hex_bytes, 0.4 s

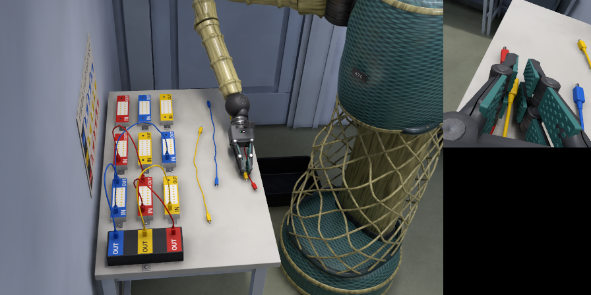R 132 1186 1193, 12 41 -90, -99 -1 -14, 11. Camera 1219, 3 68 74, 100 -4 0

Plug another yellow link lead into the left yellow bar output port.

91A8117CF82080380BFFF
